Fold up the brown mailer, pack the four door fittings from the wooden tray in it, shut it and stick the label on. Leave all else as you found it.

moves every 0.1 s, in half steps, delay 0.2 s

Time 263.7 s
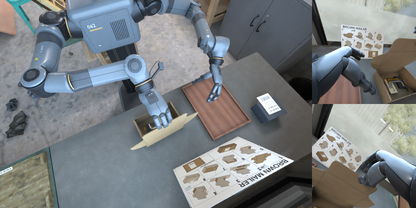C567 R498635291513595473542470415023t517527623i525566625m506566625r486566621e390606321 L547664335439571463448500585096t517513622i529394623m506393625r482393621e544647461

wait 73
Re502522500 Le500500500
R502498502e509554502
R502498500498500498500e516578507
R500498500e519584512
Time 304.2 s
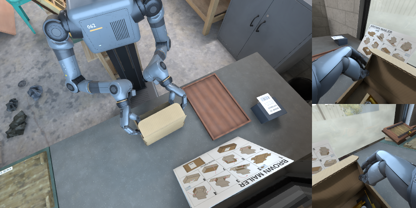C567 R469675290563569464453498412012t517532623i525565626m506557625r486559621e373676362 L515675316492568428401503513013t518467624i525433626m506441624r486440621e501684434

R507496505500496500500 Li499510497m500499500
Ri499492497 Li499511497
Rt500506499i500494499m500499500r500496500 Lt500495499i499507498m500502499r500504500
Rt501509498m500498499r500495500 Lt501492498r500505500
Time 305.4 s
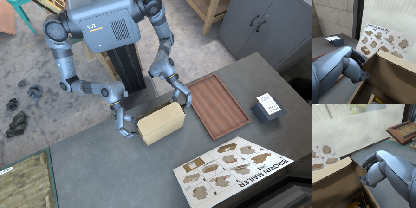C567 R462674289567569472463498407025t517527624i525568625m506568625r486567621e363675362 L521676321483569430404503527025t517473624i525431625m506432625r486434621e508681443

R464512473502472489500t500493500i501506500m500508500r499507500 L544510513491528508500t500508500i501493500m500492500r499492500e548460551
R471516469501472485500 L544514503490528508500m500493500e549458541
R480518463501472485500 L542516493488528509500i500497500
R493514458499476488500 L535512480490524508500
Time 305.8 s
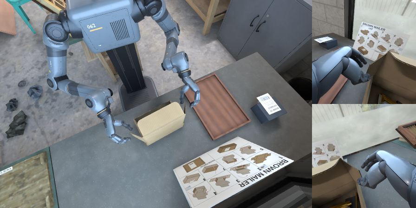C567 R453676284574566486483499401036t517521624i526574625m506573624r485573621e348669363 L530677325467566433411501545037t517479624i526426625m506427625r485427621e518674455

R512508459500480490500t500498500i500502500m500501500r500502500 L527506466491518508500t500502500i500499500m500498500r500498500
R532504458t500496500i500503500m500503500r500504500 L516502450495512505500t500503500i500497500m500497500r500497500
R545500464500496498500r500503500 L500500443
R543500493500492500500i500502500 L479500459500506500500
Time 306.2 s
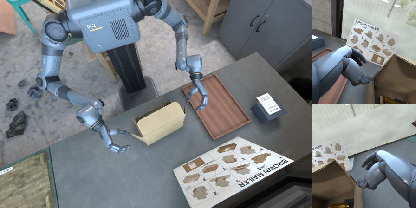C567 R452678276581558501502500400044t517517624i526577625m506577624r485577621e343661358 L537679321450558435421500561044t517484623i526423625m506423625r485423621e530666456

R535498521500488500500 L462500484500512500500
R532498536500486500500 L452498494500516498500
R536498535500484500500t500501500i500499500m500499500r500499500 L451496490500516498500i500501500m500501500
R540500526500482500500 L454500483500518500500
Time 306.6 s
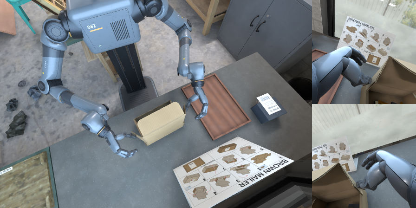C567 R461678274582557507508500400049t517514624i527580625m506580624r484580621e349660352 L533680312445557439425500566049t516486623i527420625m506420625r484420621e533666448

R543502520500482500500t500503500i500497500m500498500r500497500 L459500478500518500500t501497500i500503500m500503500r500503500
R536500515500488500500t501504500i500495500m500495500r500495500e516488478 L465500479500512502500t501495500i500505500m500505500r500505500
R530498514t501504500i500495500e516498488 L472498483m500505500
R525498511t501504500i500495500m500495500r500495500e518508496 L479498486t501496500i500505500m500505500r500505500
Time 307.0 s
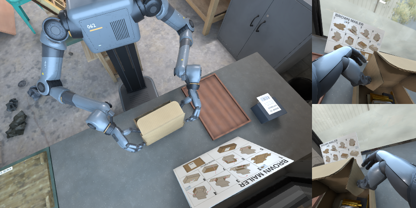C567 R470678280580557518522500402046t516516623i526578625m506579624r485579621e351658347 L523680309438557446435501576047t516485623i526421625m506421625r485421621e536665444

R522500506t501500500i500499500m500501500r500495500e520510498 L481500486t501498500i500501500m500501500r501506500
R519500502t501505499i500497499m500499499e518508498 L485500487t501493499i500503499m500502499r500503500
R517498503500500500500t501507499i500496499m500498499r500499500e516506499 L487500486t501492499i500504499r500502500
R517498503t501506500i500497500m500497500r500499500 L489500488m500503499r500502499
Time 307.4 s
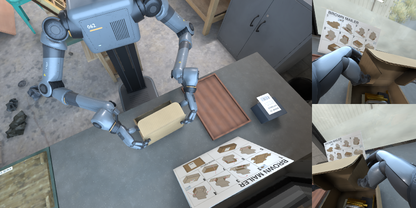C567 R475678282580557519523500403037t516520623i526573625m506575624r485573621e355658345 L518679306437557448436500577037t516480623i526427625m506426625r485425621e535667440

R517498503 L492500490500500500500t501498500i500502500
R517498503t501504500i500497500 L494498489t501499500i500501500r500501500
R514500499t501507499i500495499m500497500 L496498489t501498500i500502500m500502500
R512500499t501508498i500495499m500496499 L496500489m500502500
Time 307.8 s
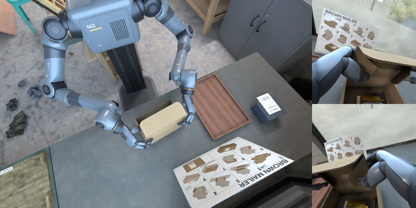C567 R478678282580557519524500403032t517523623i526571625m506574624r485574621e358659345 L516679303437557448436500577027t516473622i526430624m506429624r485429621e534668437

R512498499t501509498i500495499m500496499r500497499 L494500491t501497500i500502500r500501500
R510498500t501508498i500495499m500496499r500496499 L494500491t501496499i500502500m500502500
R505498497t501507499i500496499 L496500493t501495499i500502500
R503498497m500498500 Lt501493499i500504500m500503500r500502500
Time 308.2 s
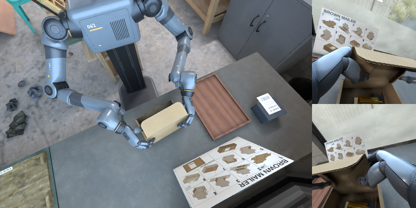C567 R481678282580557519524500403025t516527622i525567624m506570624r485573621e360659344 L515679301437557448436500577025t517472622i525432624m506431624r485429621e534669435

Ri500497500 Lt501492498i500504499m500503499
Rt501500501i500499501 Lt501491498i500505499m500504499
Rt501500500i500499500 Lt501491498i500505499m500504500r500502500
Rt501501500i500498500m500499501 Lm500503500
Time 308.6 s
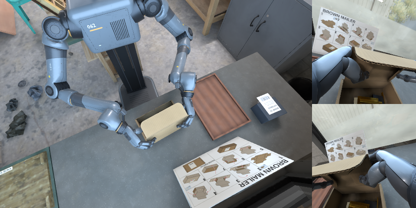C567 R482678282580557519524500403018t516531622i525564623m506568623r485570620e361660344 L515679300436557448436500577017t517468622i525436624m506433624r485431621e533669434

Rt501503500m500498501 Lt500494499i500505499m500504500r500502500
Rm500498500 Li500506499m500505499r500502500
Rt501504500 Lt499495499
Rt501504499i500498500m500498500 L496500501i500506499m500505499r500502499
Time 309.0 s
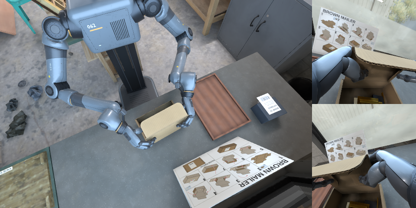C567 R482678282580557519524500403018t516530623i525564624m506567624r485570620e361660344 L515679300437557448436500577009t518462621i525438623m506436624r486433621e533669434

Rt501506499i500497500m500498500 Lt500494498
Rt501507498i500496499m500497499 Lt500493498i500506498m500505498
Rt502507498i500496499 Lm500506498r500501500
Rt501508498i500495499m500496499 Li500506498
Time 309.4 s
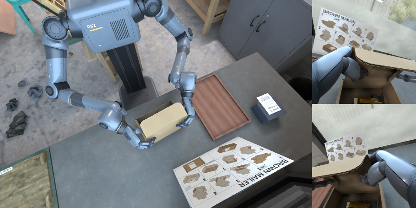C567 R482678282580557519524500403015t516532623i525563624m506565624r485570620e361660344 L515679300437557447436500577008t517463621i525440624m506437624r486434620e533669433

hold
Lt501492498
Ri500496499m500497500
Ri500496499
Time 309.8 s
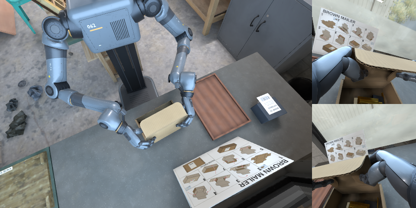C567 R482678282580557519523500403009t517536622i525560624m506563624r485570620e361660344 L515679300437557447436500577007t516463622i525441623m506438624r486434621e533669434

hold
Ri500496499m500497499
R498500502i500497499 Lt501493498i500504499m500504499
R495500503t500501500i500499500m500499500 L499502504t500498500i500501500m500501500
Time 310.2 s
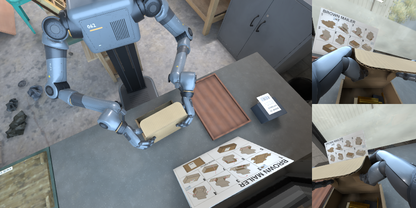C567 R482678282580557519523500403008t517537622i525559624m506562624r485570620e361660344 L515679300437557447436500577007t516463622i525441623m506438624r486434621e533669434

R491500504t500499500i500501500m500501500r500501500 L502502510t500501500i500499500m500499500r500499500
R487500505t500498500i500502500m500502500r500502500 L503502514t500501500i500498500m500499500r500498500
R484502503t500498500i500502500m500502500r500503500 L505502515t500502500i500498500m500498500r500498500
R482502504t500499500i500503500m500502500r500503500 L509502514t500502500i500498500m500498500r500498500
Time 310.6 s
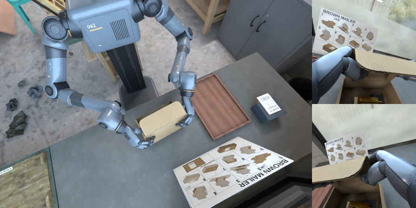C567 R481678282580557519524500403009t516535622i525560624m506563625r485570620e360660344 L514679301437557448437500577009t516464623i525440624m506437625r486434621e533669434

R482500504 L510502516m500499499
R484500501t501493500i501508500m500507499r499507500 L512500516t500508500i501492500m500494499r499494500
R482500500t501485500i501515500m500512499r499512500 L512498516t501516500i501485501m500488499r499491500
R479500498t501483500i502516500m500513499r499509500 L514500516t501518500m500486499r499490499
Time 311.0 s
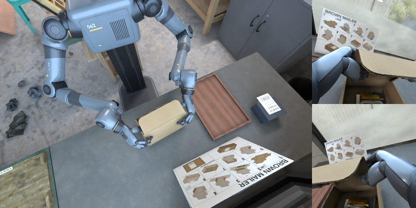C567 R478678283580557519523500403018t516531623i525564624m506567625r485573620e357660346 L516680304437557448437500577017t516468623i525437624m506434625r485430621e534668438

R479500496t501484500i501509500m500510499r500504500 L515500515t502516500i501493501r499489499
R478500492t501489500i500501500m500502500r500499500 L519500514t501511499m500498500r499494499e516484517
R474500491t500495500i500501500r500500501 L524500515500498500500t501509500i500498500m500500501r500497500e516482517
R468500486500504500500i500504500m500501500r500503501 L530498516500496500500t500508500i501494500m500497501r500497501e507488521
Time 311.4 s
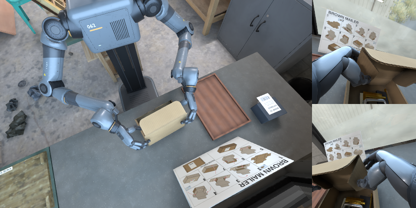C567 R473678283580557519523500403049t517515623i527579624m506581624r484583620e354658346 L519680308437557448436500577048t517486623i526423625m506420624r484419621e535666441

R463500481500508500500m500502500r500502500 L537500519500492500500t500501501r500499501e501492522
R460500476500510500500r500499500 L545500519500490500500t499496501m500497500r500501500
R459500472500512500500r500498500 L546500517500488500500r500503500
R474500481r500499500 L529500510
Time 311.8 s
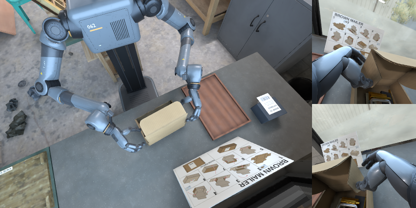C567 R467678280580557517521500402056t517510623i527582624m506582624r484585621e349657348 L526680311439557446434500575061t517495623i527419625m506418625r484414621e537663446

L509500504t500498500
hold
hold
L500500500
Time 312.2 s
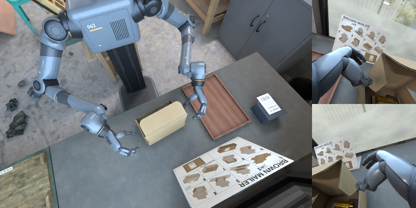C567 R461678276581557513515500401056t517510623i527583624m506583624r484583621e347656349 L532679314441557442430500571057t517490624i527417625m506417625r484417621e537662449

R498494500499500504500t500504500i500497500m500498500r500497500 L505498505t500498500i500502500m500503500r500503500
R483464495496492521500t500507500 L527492529t500492500i499508500m500508500r501508500
R469434490494486538500t500503500i500498500r500498500 L552486554500502498500t500489500i499512500m500512500r501512500
R476422493491482545500t500507500i500496500m500498500r500499500 L565484556500512490500t500489500i499511500m500511500r501511500
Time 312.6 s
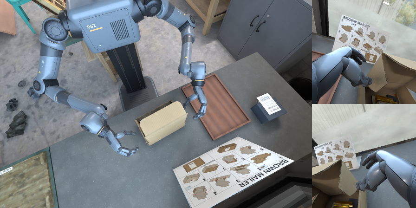C567 R461678276580558512515500401056t517510623i527583624m506582624r484583621e346656349 L533679314441557442430500571056t517489624i527418625m506417625r484417621e538662449

R492426500491482545500t500499500i500499500m500499500 L567484545503524483500t500496500m500505500r500505500
R509436502491486537500 L560486530503526483500t500497500m500503500r500503500
R522452506495490526500 L549490518503520485500t500500499i500502500e542376487
R526458507496492519500i500501500 L540490516503518485500t501491498i500506498m500504499e514450491
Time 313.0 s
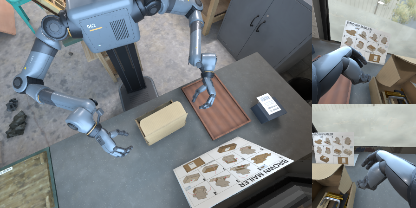C567 R456663275557580517527501404046t517517623i526579624m506580624r484581621e344636337 L545676325441562448437505578033t517478624i526430625m506429625r485429621e549640458

R529456510496492521500 L537490519501522484500t500499500i500501500m500501500
R556444523494490528500e569452457 L550488526502530479500t500493499i500504499m500502499
R585438533493486534500e600440450 L566486533503538475500t500502501i500497501m500499501
R596452539491486537500 L575488535502540473500m500499500
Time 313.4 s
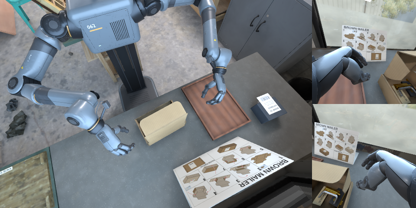C567 R460653276540590518534503406049t517514623i527580624m506580624r484580621e352627330 L555675329441569458451511586024t517474623i525434624m506432624r485430621e553626457

R597474543493486534500 L575492533502540473500t500503501
R598496547494488530500 L571490534502542471500
R597516551495490524500 L569490535502538471500
R583532546494492522500 L571496538494518473500e506492489
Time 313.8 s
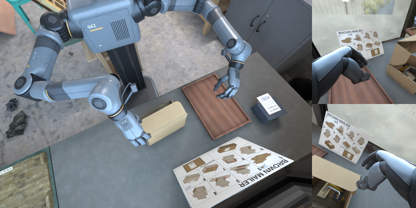C567 R479643285514598516542509410049t517514623i527580624m506580624r484580621e375616321 L571672337447581476480516597027t517475624i525432625m506431624r485431621e553634452

R563544536494492520500 L576500539484498475500
R533566522496494511500e540510508 L578500541478484474500
R506582511t500499500i500501500m500501500r500501500 L578500539474476475500
R486560519 L577500535473472477500
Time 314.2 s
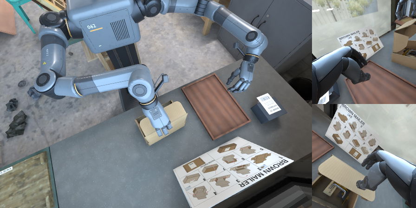C567 R497649294495599513546514412050t517514623i527580624m506580624r484580621e398613322 L588671345462590478498523597028t517476624i525431625m506431624r485431621e554634449

R475530538497500497500t500497500i500503500m500503500r500502500 L578502529473472477500
R473516547r500502500 L582504528473472477500
R473516549t500496500 L586506529471472478500e480540500
R475520546 L587506525471472478500
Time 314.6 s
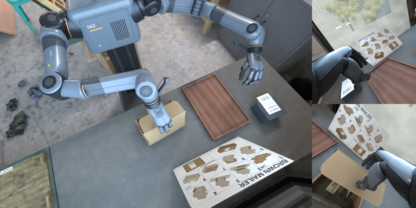C567 R496662300494599511547513413052t517513623i527581624m506581624r484581621e396618322 L607671352485588454486544589028t517476624i525431625m506431624r485431621e549641457

R477528544502500500500t500499501 L588506520471472478500
R481540537t500501500i500499500m500499500 L588510518470472476500
R484550530500500500500 L581512516473472477500
R490546521493500497500t500502500i500498500r500498500 L551508508485482487500
